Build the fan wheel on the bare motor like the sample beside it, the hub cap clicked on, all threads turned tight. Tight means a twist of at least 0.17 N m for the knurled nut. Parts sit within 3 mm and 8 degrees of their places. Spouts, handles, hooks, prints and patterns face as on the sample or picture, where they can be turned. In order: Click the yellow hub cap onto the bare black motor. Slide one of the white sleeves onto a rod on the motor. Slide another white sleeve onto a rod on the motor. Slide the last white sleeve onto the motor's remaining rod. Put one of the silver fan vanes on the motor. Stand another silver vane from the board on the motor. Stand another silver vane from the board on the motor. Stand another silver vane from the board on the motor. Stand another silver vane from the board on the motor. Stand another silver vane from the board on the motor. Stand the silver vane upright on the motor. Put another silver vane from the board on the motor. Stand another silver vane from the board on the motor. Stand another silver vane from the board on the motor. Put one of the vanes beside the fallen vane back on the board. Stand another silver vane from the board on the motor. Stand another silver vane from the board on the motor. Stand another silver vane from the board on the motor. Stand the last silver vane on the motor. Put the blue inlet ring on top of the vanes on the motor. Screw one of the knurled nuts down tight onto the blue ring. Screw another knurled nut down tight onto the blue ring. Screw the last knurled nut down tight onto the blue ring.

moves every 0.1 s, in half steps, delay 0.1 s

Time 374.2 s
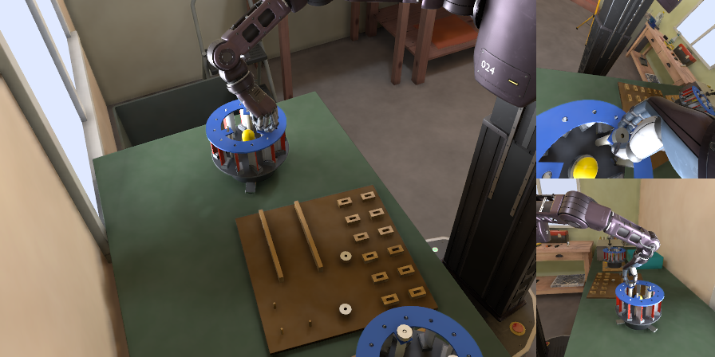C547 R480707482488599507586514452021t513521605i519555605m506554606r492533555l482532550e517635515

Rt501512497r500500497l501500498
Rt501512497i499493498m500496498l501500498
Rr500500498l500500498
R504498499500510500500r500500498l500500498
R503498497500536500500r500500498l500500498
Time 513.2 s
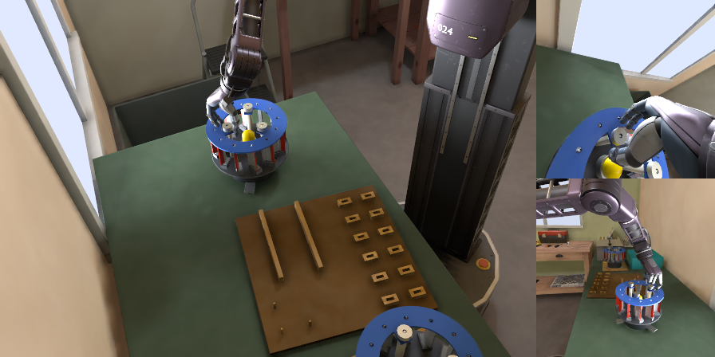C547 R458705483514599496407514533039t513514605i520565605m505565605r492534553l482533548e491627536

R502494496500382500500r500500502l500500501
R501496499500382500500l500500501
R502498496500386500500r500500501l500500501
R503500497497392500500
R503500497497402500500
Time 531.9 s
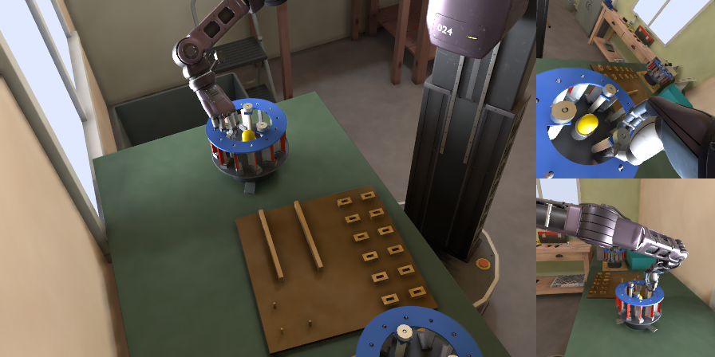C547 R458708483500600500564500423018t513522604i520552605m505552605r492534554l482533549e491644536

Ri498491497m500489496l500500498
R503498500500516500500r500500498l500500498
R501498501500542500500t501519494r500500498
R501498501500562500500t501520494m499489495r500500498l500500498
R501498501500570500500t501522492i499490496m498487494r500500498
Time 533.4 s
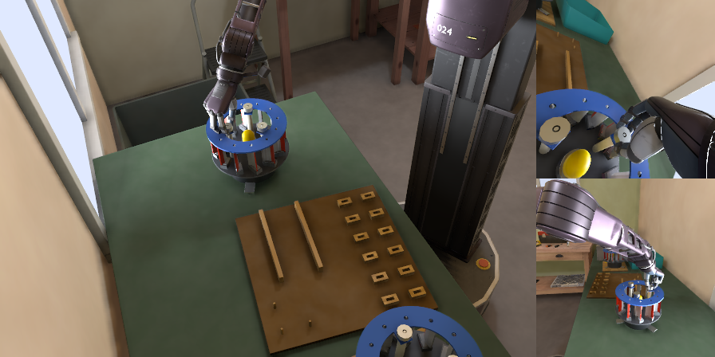C547 R458708483500600500432501427014t509524604i522551605m504552606r492535548l482535543e497638558

R501498501499560501500
R501496501500534503500t508522492
hold
Rt510523491m501485493
hold
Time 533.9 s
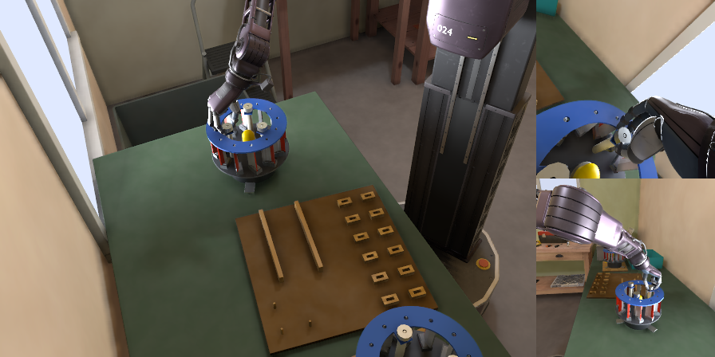C547 R458708483499600500411499454015t508524604i521551605m504552606r492536547l482535543e496638555

hold
hold
Rt510524491i496486494m499486494
hold
R504498502500504500500
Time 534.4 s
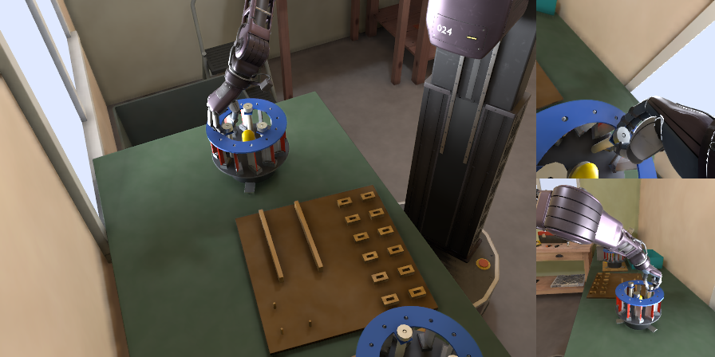C547 R457708483499600500411499454016t510523604i520552605m506551606r492536547l482535543e496638555

R504498502500524500500
R506498500501548499500
R506498500500542500500
R506498500500520500500e495498486
Rt512524491i498486495
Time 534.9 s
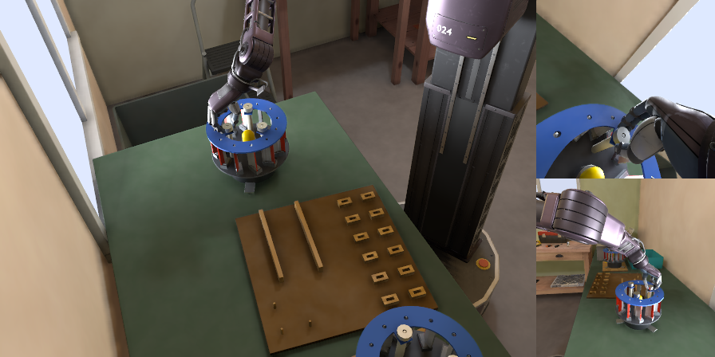C547 R457708483500600500403499476015t509524604i519552605m507552606r492536547l482535543e494639551

hold
hold
R506498500500528500500t514524490m498486493
R504498502500550500500
R504498499500540500500
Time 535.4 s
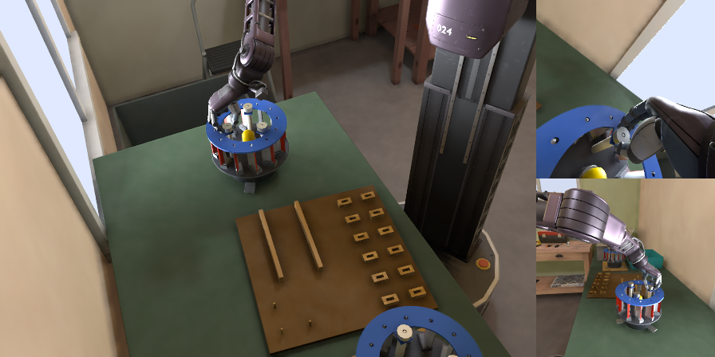C547 R457708484500600500400500493015t509524604i519552605m507551606r492536547l482535543e493639548

R504498499500518500500
hold
hold
Rt515524490
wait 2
R504498499500518500500
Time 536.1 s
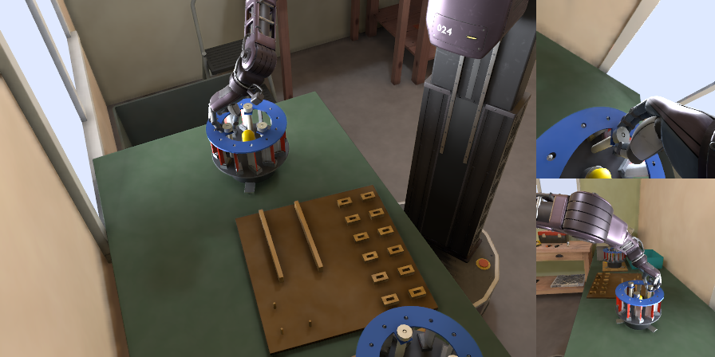C547 R457708484500600500400500500015t510524604i519552605m506551606r492536547l482535543e493639547

R504498499500530500500
R506498497500524500500
hold
hold
hold
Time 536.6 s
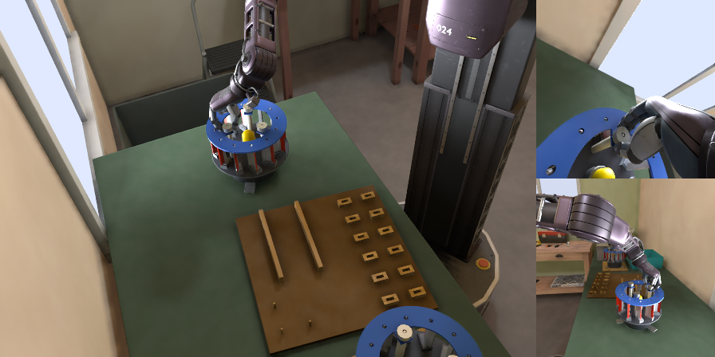C547 R458708484499600500401499514015t510524604i520552605m507551606r492536547l482535543e492640544

hold
R504498499501518499500e495488480
R504498499501532499500
R504498496500526500500i498485493m498486493
hold
hold
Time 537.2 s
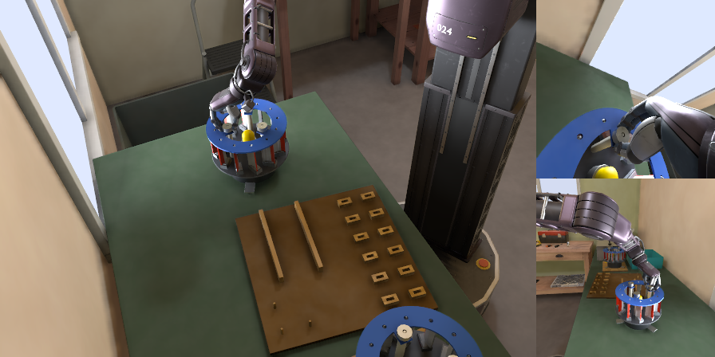C547 R458708484500600500404500528015t509524604i521551605m506551606r492536547l482535543e491639540

hold
Ri496484494
hold
hold
Rt508512497i497492497m499493497e499492496
R504496496t501500500i500500499m500499500
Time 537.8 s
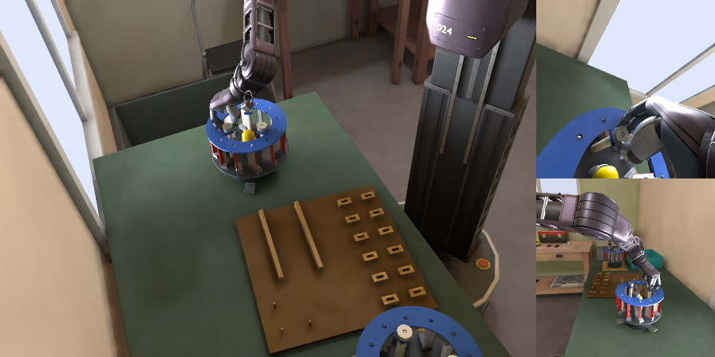C547 R458708484500600500404500528015t509524604i521552605m505551605r492536547l482535543e491638539

Rt500498500i501502500m500502500
R503496497t501496500i501504500m500503500
Rt502490500i500510500m500512499r500500501l500500501
Rt504490500i499510500m500512498r500497503l500499503
Rt503495500i499506500m500508499r500499505
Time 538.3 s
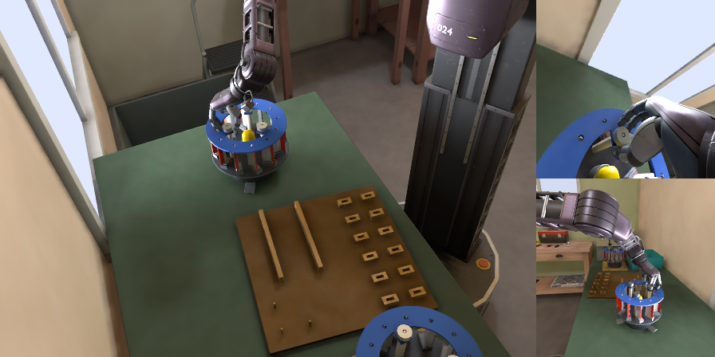C547 R458708483500600500404500528035t511515604i521562605m505562605r492535548l482535544e491638539

Rt502500501i499502500m500502500r500499503l501499504
R503498500m500499501r500500502e499492496
Rr500501503l501499502e499488496
R503486500m500499500r500501503l500499502
R503470500r500500502e498480504
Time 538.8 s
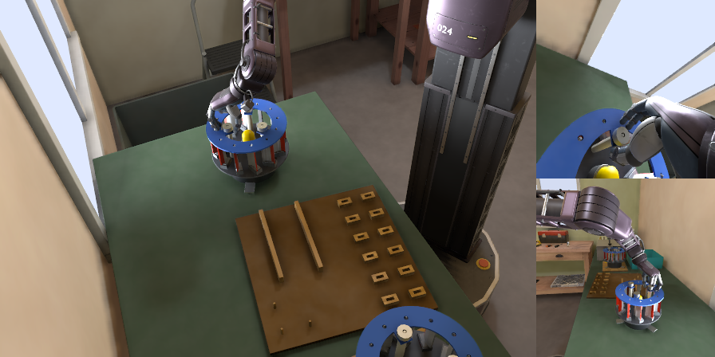C547 R458707484500600500404500528036t512515605i520564605m505564605r492534554l482533549e491636539

R504454502500496500500r500500501
R507446504500488500500r500499501
R511444509500478500500
R511444512500470500500
R512448513500466500500
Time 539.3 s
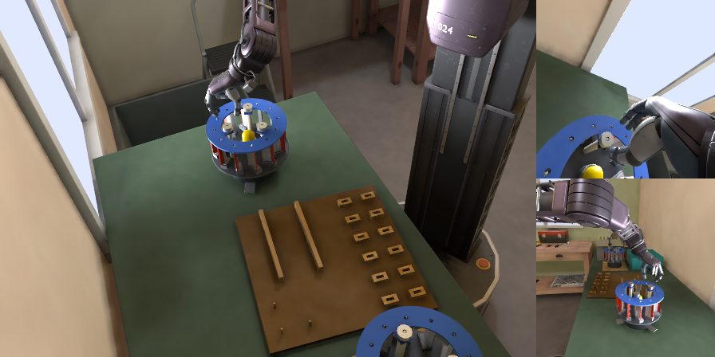C547 R459694485500600500401500515036t512515605i520564605m505564605r492534555l482533550e493631547

R515452513500464500500
R515454513500464500500
R514454512500464500500
R511460512500470500500
R510468507500476500500
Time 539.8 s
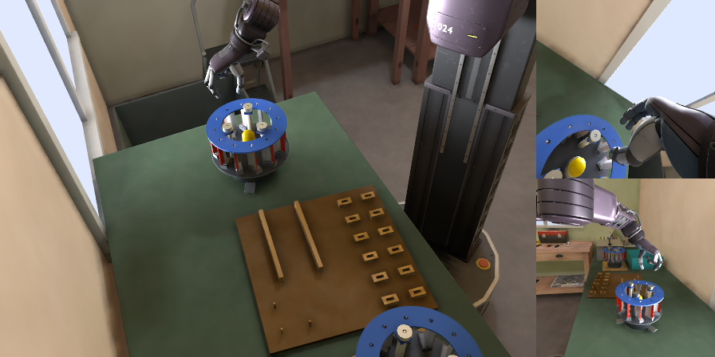C547 R462682489500600500401500484036t512515605i520564605m505564605r492533555l482533550e498630560

R507480504500484500500
hold
hold
R501498499
hold
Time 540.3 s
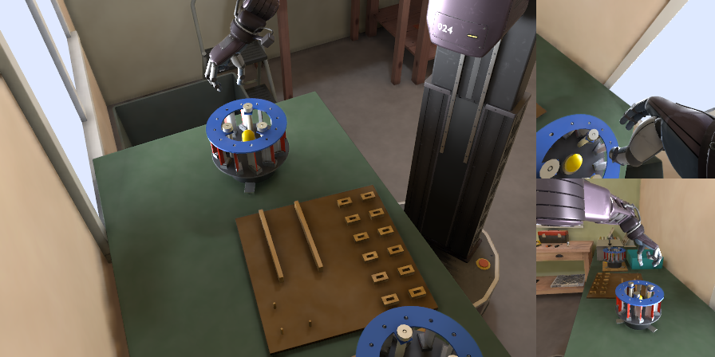C547 R463680489500600500403500477036t512515605i520564605m505564605r492533555l482533550e499631562

hold
hold
hold
hold
hold
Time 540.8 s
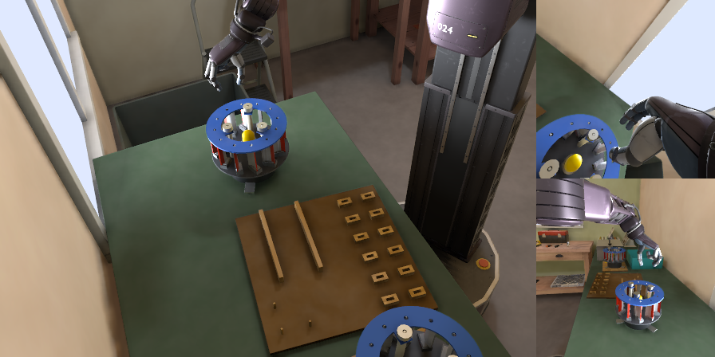C547 R463680490500600500403500477036t512515605i520564605m505564605r492533555l482533550e499631562

done
